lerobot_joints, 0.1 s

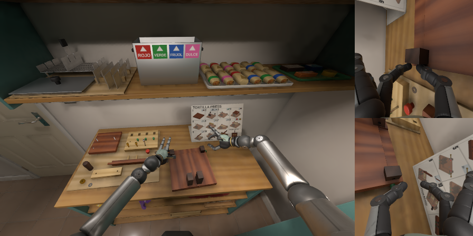R joints 31 35 -23 62 -59 2 69, 666 -235 110, 46 68 -58, 85 -14 51, 27, tips 0 -23 145, 23 103 129, 0 22 146, -23 102 130. L joints 6 17 -32 95 -7 -43 42, 602 64 66, 69 -29 -66, -70 -5 -72, 8, tips 0 14 145, 23 -102 129, 0 -12 147, -23 -99 133. Torso joints 922. Base. Head 0 41. Camera 139 0 797, 75 0 -66, 0 -100 0
{"right_j1.pos": 30.6, "right_j2.pos": 35.0, "right_j3.pos": -22.7, "right_j4.pos": 61.6, "right_j5.pos": -59.3, "right_j6.pos": 2.2, "right_j7.pos": 69.4, "right_grip.pos": 22, "right_thumb_x.pos": 0.0, "right_thumb_y.pos": -23.5, "right_thumb_z.pos": 144.8, "right_index_x.pos": 23.0, "right_index_y.pos": 102.8, "right_index_z.pos": 128.9, "right_middle_x.pos": 0.0, "right_middle_y.pos": 21.7, "right_middle_z.pos": 146.3, "right_ring_x.pos": -23.0, "right_ring_y.pos": 101.6, "right_ring_z.pos": 130.1, "left_j1.pos": 6.1, "left_j2.pos": 17.2, "left_j3.pos": -32.0, "left_j4.pos": 95.2, "left_j5.pos": -7.0, "left_j6.pos": -42.5, "left_j7.pos": 42.2, "left_grip.pos": 6, "left_thumb_x.pos": 0.0, "left_thumb_y.pos": 13.9, "left_thumb_z.pos": 144.8, "left_index_x.pos": 23.0, "left_index_y.pos": -102.4, "left_index_z.pos": 129.2, "left_middle_x.pos": 0.0, "left_middle_y.pos": -11.8, "left_middle_z.pos": 146.6, "left_ring_x.pos": -23.0, "left_ring_y.pos": -98.7, "left_ring_z.pos": 132.6, "t1.pos": 922.1, "forward.pos": 0.0, "left.pos": 0.0, "turn_left.pos": 0.0, "pan.pos": -0.1, "tilt.pos": 41.1}

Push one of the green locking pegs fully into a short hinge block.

{"right_j1.pos": 30.6, "right_j2.pos": 35.0, "right_j3.pos": -22.6, "right_j4.pos": 61.7, "right_j5.pos": -59.3, "right_j6.pos": 2.2, "right_j7.pos": 69.4, "right_grip.pos": 22, "right_thumb_x.pos": 0.0, "right_thumb_y.pos": -23.2, "right_thumb_z.pos": 144.7, "right_index_x.pos": 23.0, "right_index_y.pos": 102.9, "right_index_z.pos": 128.8, "right_middle_x.pos": 0.0, "right_middle_y.pos": 21.8, "right_middle_z.pos": 146.2, "right_ring_x.pos": -23.0, "right_ring_y.pos": 103.4, "right_ring_z.pos": 128.3, "left_j1.pos": 6.1, "left_j2.pos": 17.0, "left_j3.pos": -32.1, "left_j4.pos": 95.1, "left_j5.pos": -6.8, "left_j6.pos": -42.2, "left_j7.pos": 42.1, "left_grip.pos": 6, "left_thumb_x.pos": 0.0, "left_thumb_y.pos": 13.9, "left_thumb_z.pos": 145.8, "left_index_x.pos": 23.0, "left_index_y.pos": -103.1, "left_index_z.pos": 129.4, "left_middle_x.pos": 0.0, "left_middle_y.pos": -12.2, "left_middle_z.pos": 146.6, "left_ring_x.pos": -23.0, "left_ring_y.pos": -103.6, "left_ring_z.pos": 127.9, "t1.pos": 922.2, "forward.pos": 0.0, "left.pos": 0.0, "turn_left.pos": 0.0, "pan.pos": -0.1, "tilt.pos": 41.1}
